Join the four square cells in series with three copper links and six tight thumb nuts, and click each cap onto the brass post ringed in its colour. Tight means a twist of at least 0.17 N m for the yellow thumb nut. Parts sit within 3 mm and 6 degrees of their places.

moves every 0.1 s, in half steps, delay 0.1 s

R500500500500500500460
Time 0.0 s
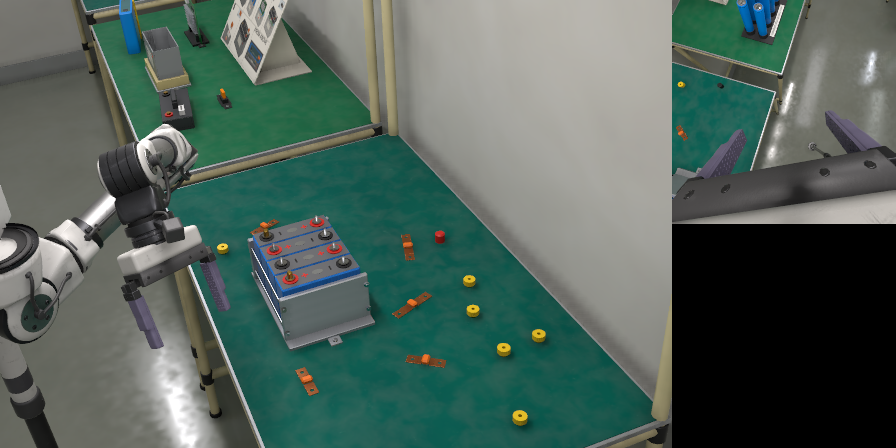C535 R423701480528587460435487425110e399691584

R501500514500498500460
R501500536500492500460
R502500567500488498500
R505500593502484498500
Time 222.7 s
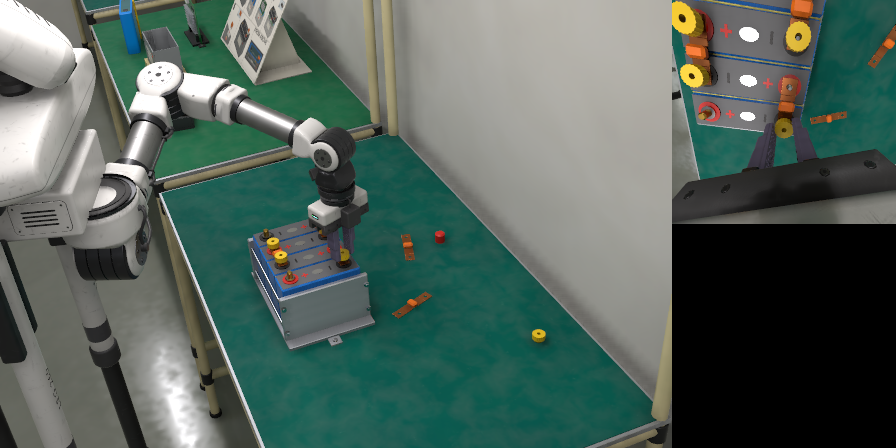C535 R473755590500600500574500567023e393681630

hold
R500500500500546500500
R500500500500592500500
R500500500500608500500e502534510
R500500498500608498500
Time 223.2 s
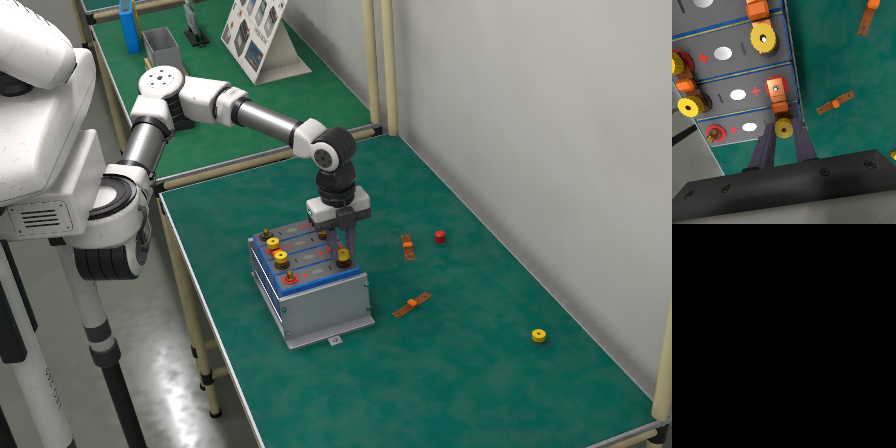C535 R473755590500600500596500529023e393684631

R500500498498610498500
R500500498498610500500
R500500498500610500500
R498500498498610498500
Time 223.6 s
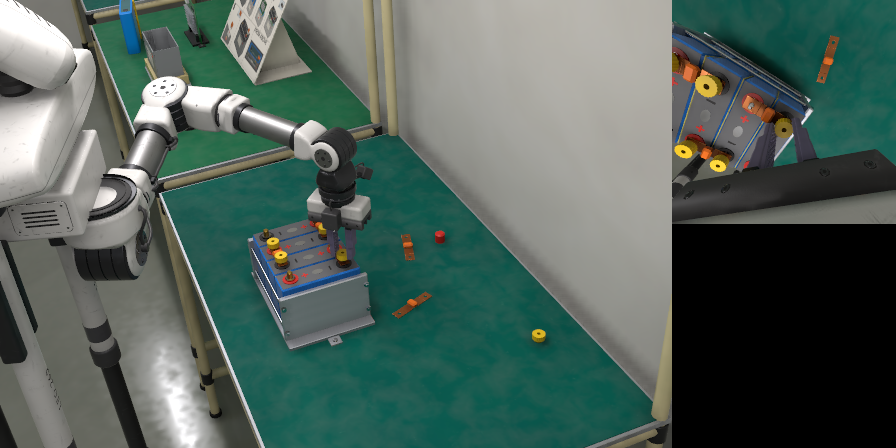C535 R473755590500600501581501442023e393691633

R498500498498610500500
R498500498498610500500
R498500498498610500500
R498500498498610500500e499528506
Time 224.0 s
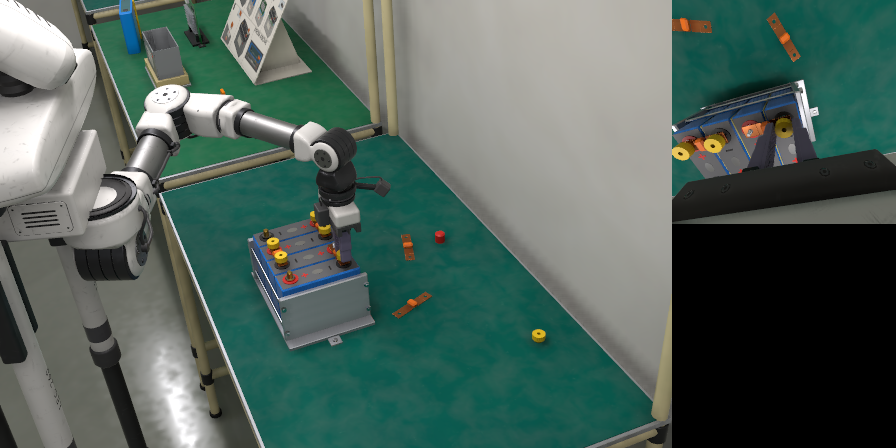C535 R473755590500600500523500403023e393695633

R498500500498608500500
R498500500498608500500
R498500500498610500500
R498500500498610500500
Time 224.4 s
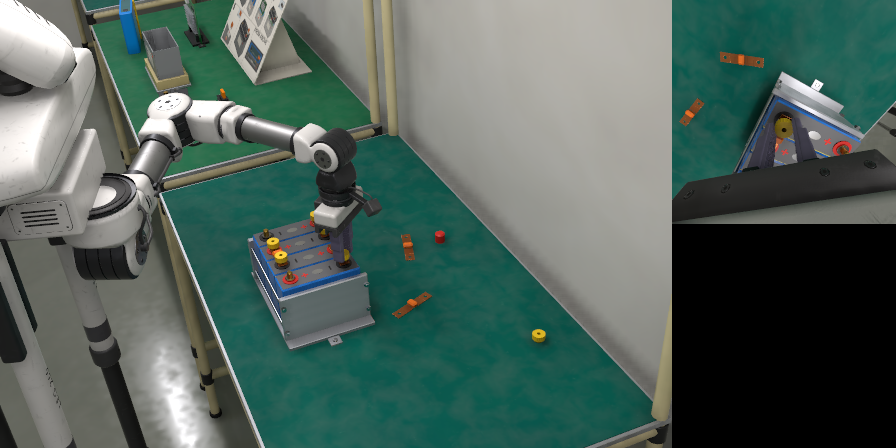C535 R473755590500600501436500423023e394700634

R498500500498610500500
R498500500498610500500
R498500500498608500500
R500500500498608500500
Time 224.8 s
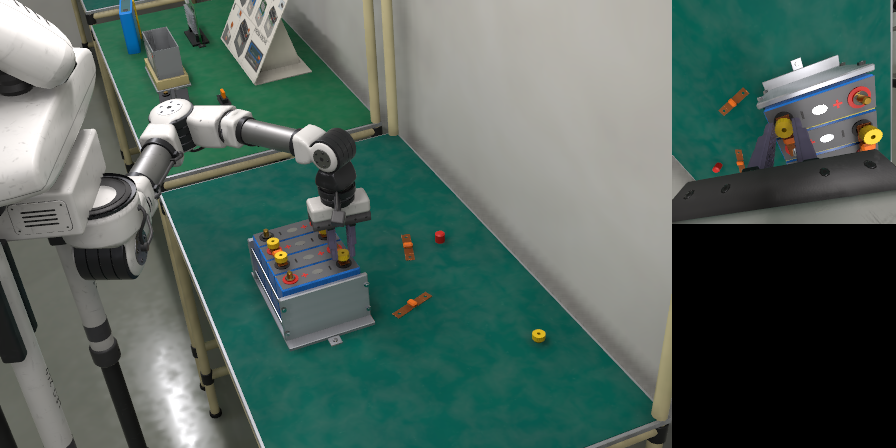C535 R473755590500600500401500484023e394703634

R500500500500610500500e502522502
R500500500500610500500
R500500500498610500500
R500500500498610500500
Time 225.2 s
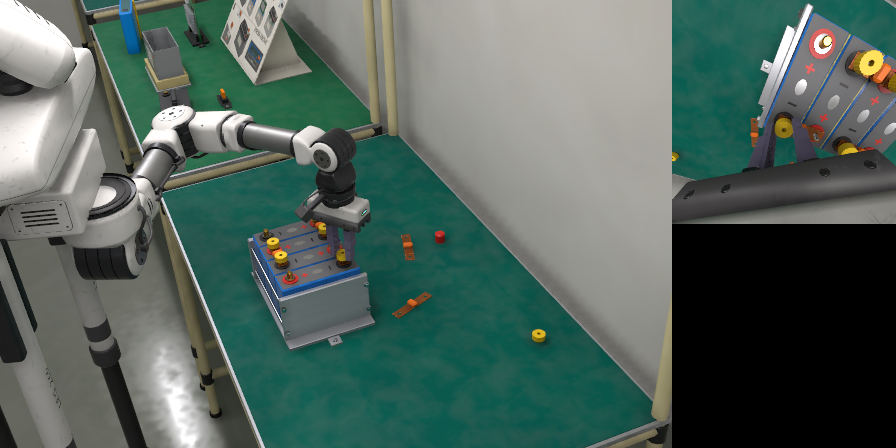C535 R472756590500600500421500561023e395707635

R500500500500610500500
R500500500500610498500
R502498500498608498500
R502498500498602498510
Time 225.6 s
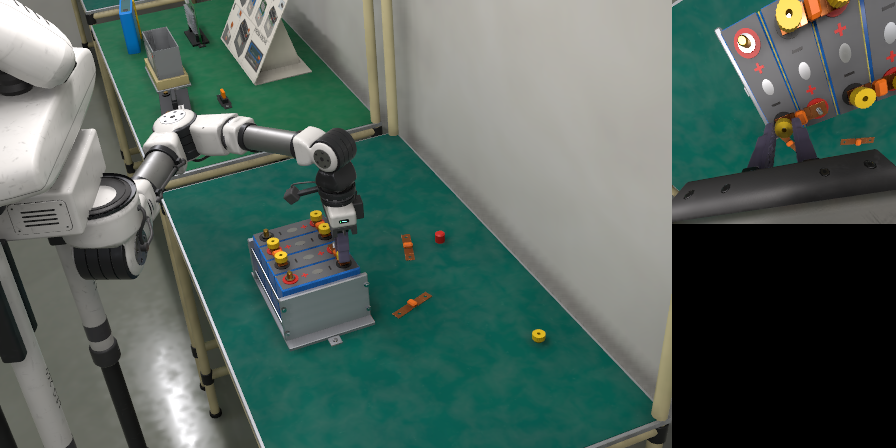C535 R472756590500600500491500600023e395709635

R502498500498564498507
hold
R502498498500504500500
R500500498
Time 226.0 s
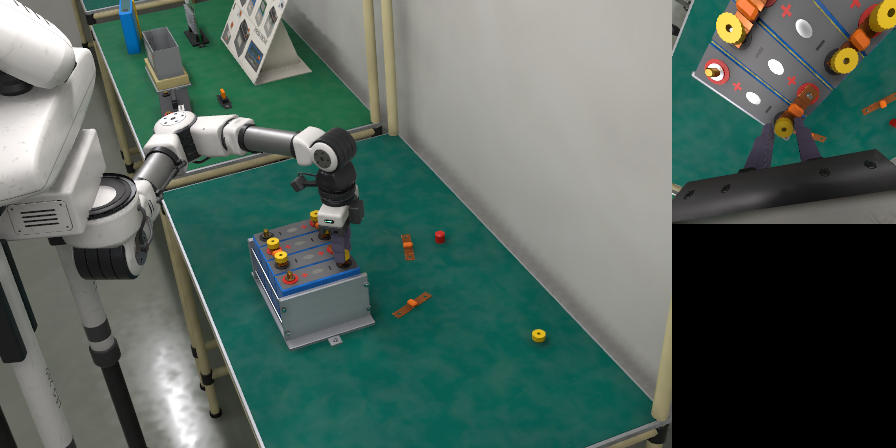C535 R473755590500600500529500596030e395710635

hold
R500500500498490498500
R500500500500454500500
R500500500500414500500e498498500
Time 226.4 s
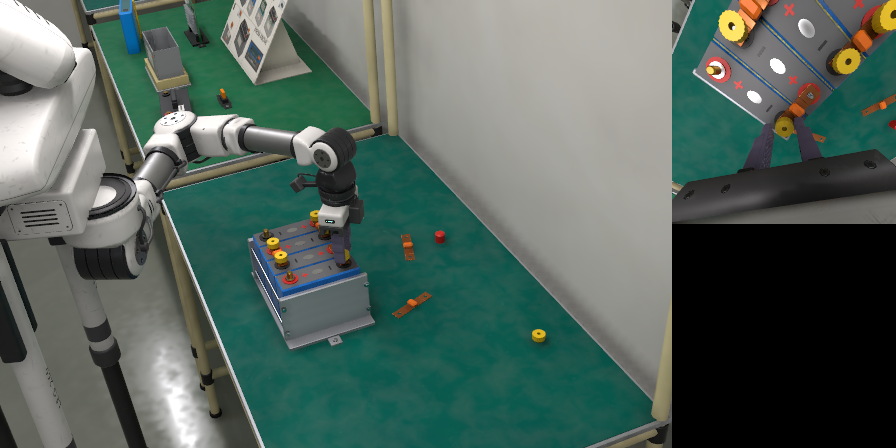C535 R473755590500600500523500597030e395710635

R500500500500394500500
R500500502500390500500
R500500502500390502500
R500500500500390502500
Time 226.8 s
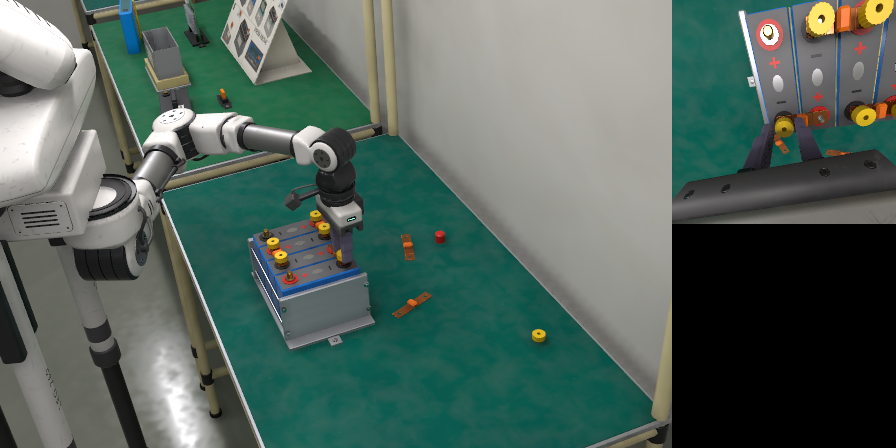C535 R473755590500600500439500579030e395707635

R500500498500390500500
R500500500502390500500e498494500
R500500500500390502500
R500500500500390500500
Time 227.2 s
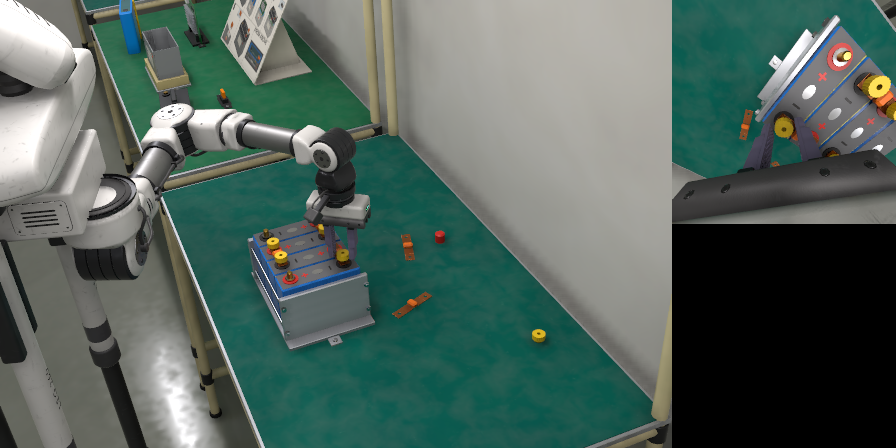C535 R473755590500600500402500520030e394706635

R500500500500390500500
R500500500500390500500
R500500500500390502500
R500500500500390502500
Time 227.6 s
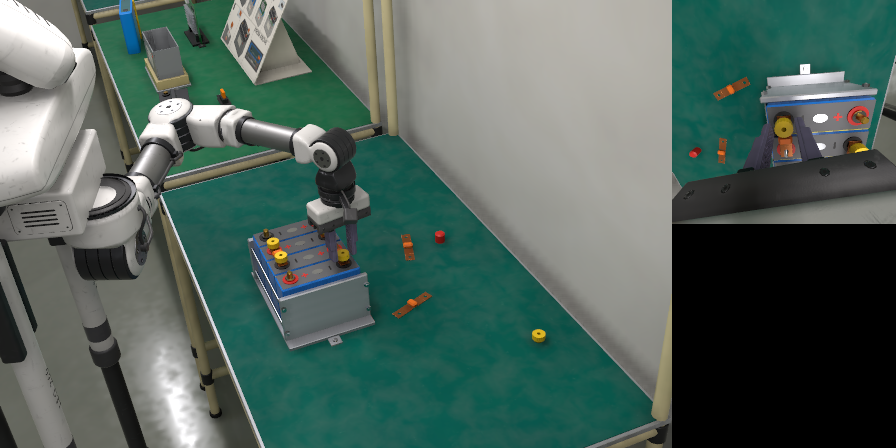C535 R473755590500600500425500433030e394701634

R500500500502390500500
R500500500502390500500
R500500500500390500500
R500498502500390500500e496486499
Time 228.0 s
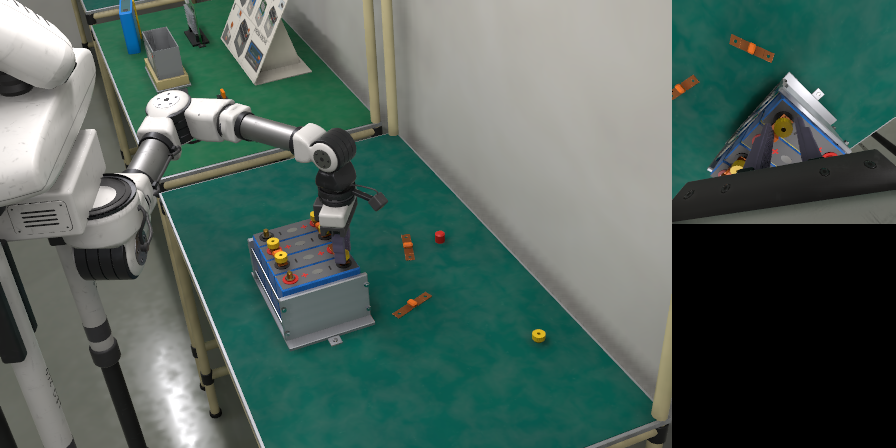C535 R473756590500600500488500401030e394698634

R500498500500390500500
R500500500500390502500
R498500500500390502500
R500500500502392500500
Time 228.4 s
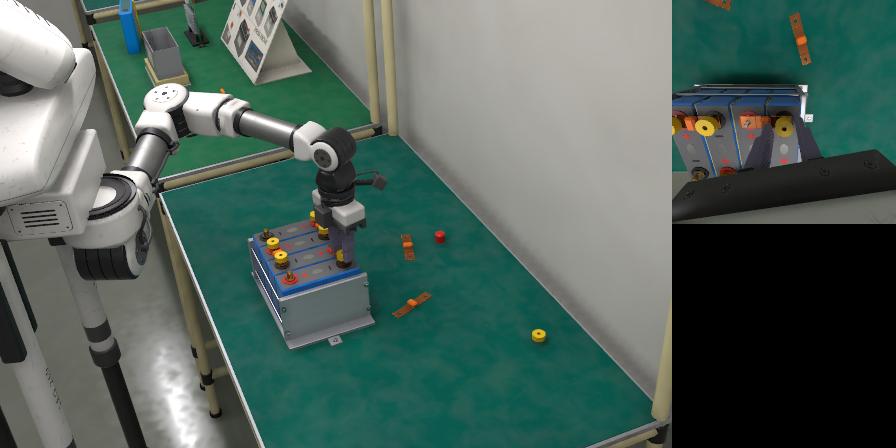C535 R473755590500600500565500424030e393694633

R500500500502392500500
R500500500500390500500e497482496
R500500500500390502500
R500500500500390502500
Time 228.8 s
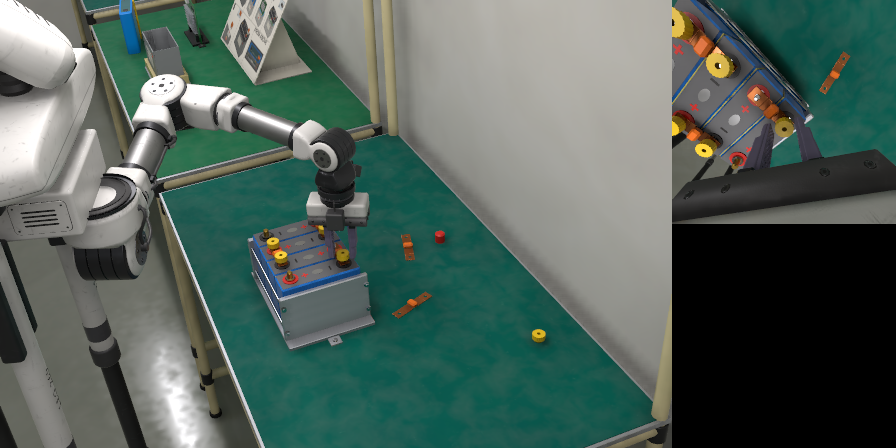C535 R473755590500600500600500505030e393688632

R500500500500390500500
R500500500500398500500
R500500500500436500500
R500500500500476500500
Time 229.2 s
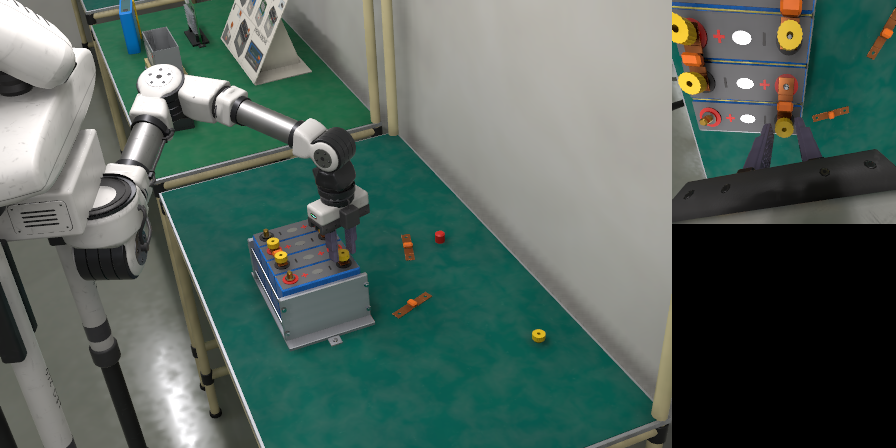C535 R473755590500600500576500565030e393683630

hold
R500500500500500500483
hold
R500500500
hold
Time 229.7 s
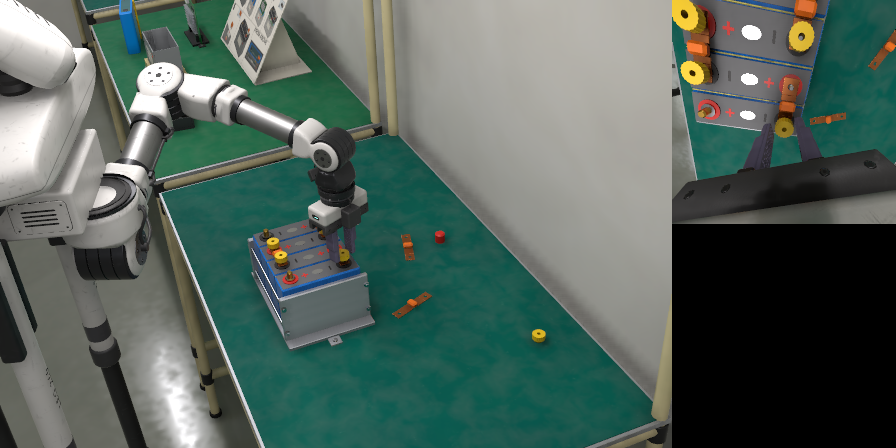C535 R473755590500600500573500569030e393682630

hold
hold
hold
hold
R500500500500546500500
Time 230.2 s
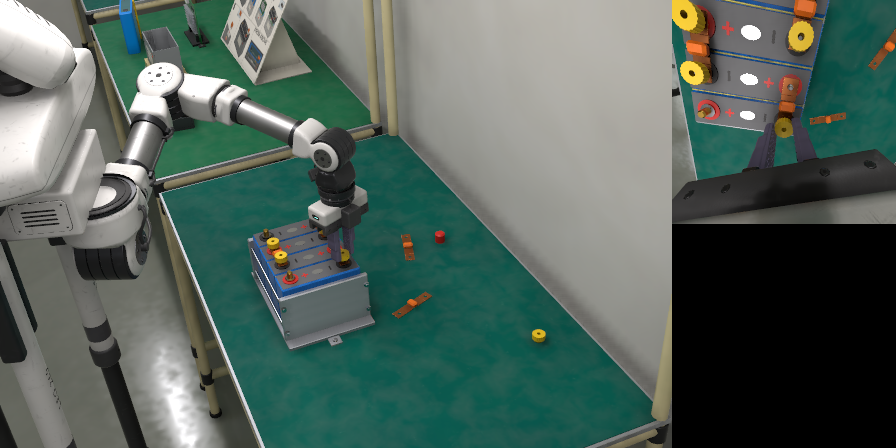C535 R473755590500600500573500569023e393682630

R500500500500592500500e502532510
R500500500500610500500
R500500500500610500500
R500500500498610500500
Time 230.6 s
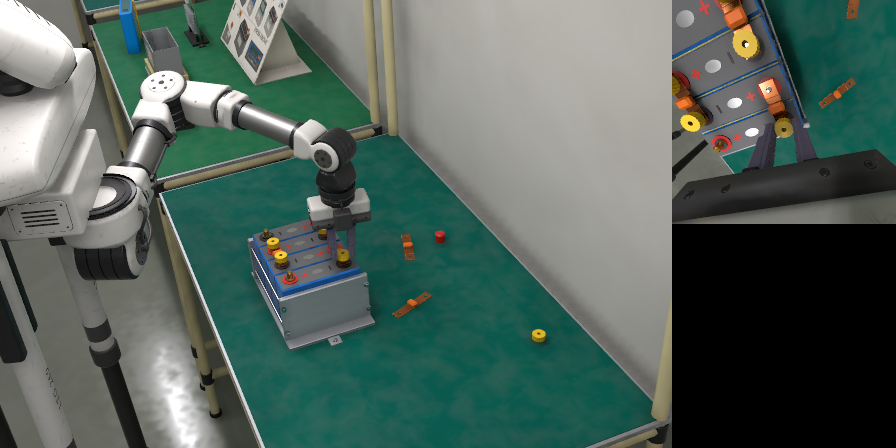C535 R473756590500600500599500511023e393687632

R500500500498610498500
R500500500498610498500
R500500500500610498500
R500500500500610498500
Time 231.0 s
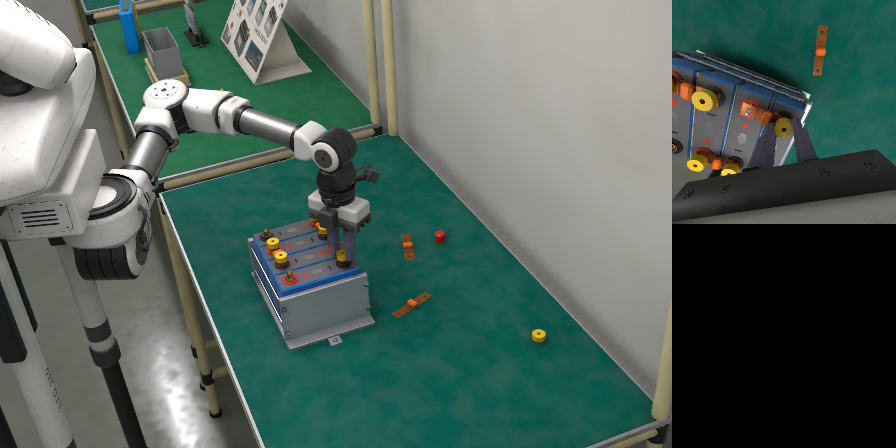C535 R473756590500600500576500435023e393692633

R500500500498610500500e499528506
R500500500498610500500
R498500500498610498500
R498500500498610498500
